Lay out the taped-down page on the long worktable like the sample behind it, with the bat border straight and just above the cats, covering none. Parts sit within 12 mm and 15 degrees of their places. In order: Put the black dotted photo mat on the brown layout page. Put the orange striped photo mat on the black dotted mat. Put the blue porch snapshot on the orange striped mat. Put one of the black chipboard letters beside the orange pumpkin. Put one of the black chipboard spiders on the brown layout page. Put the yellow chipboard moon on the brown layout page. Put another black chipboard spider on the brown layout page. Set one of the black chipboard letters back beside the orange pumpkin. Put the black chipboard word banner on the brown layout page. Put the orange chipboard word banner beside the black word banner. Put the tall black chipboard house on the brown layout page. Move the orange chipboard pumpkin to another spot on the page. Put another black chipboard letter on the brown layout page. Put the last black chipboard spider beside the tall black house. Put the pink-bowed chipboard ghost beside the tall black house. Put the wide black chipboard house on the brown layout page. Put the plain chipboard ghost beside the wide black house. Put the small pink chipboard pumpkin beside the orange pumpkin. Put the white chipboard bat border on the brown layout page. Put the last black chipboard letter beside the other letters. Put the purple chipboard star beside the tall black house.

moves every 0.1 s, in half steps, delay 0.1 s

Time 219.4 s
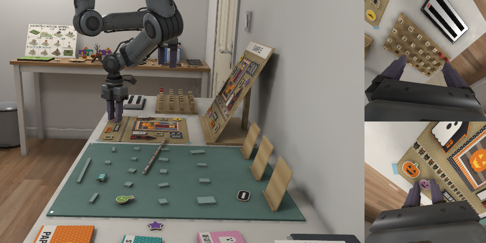C516 R439599586500600500585500448027e486506524 L484556662500600500447500585094e409511611

R524470452499544502500
R537474431499564502500
R545482415498576499500
R548488410498584499500
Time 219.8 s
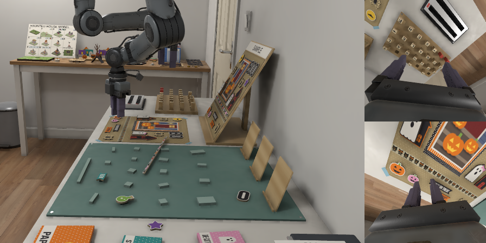C516 R444592576500600500565500424027e488509508 L484556662500600500447500585094e409511611

R547494407500588500500
R549498406501588498500
R549500408501586498500
R548500410500584500500e502462394
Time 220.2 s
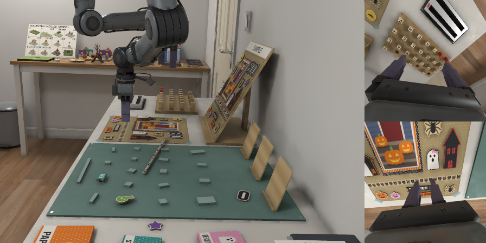C516 R455590555500600500504500400027e491505481 L484556662500600500447500585094e409511611

R548500410500584500500
R547502407500586500500
R549502408500586500500
R549500408500586500500
